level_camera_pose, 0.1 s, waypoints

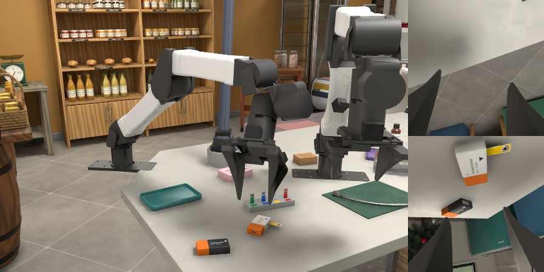R 96 325 712, -24 78 -57, 91 -3 -42, 60. L 273 265 672, -1 100 -4, 99 1 -13, 75. Camera 397, 0 27 96, 100 2 0
R524581428476578443591497458060 L568566418499600496599501487075

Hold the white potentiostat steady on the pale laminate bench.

R528582429476580445591500459060
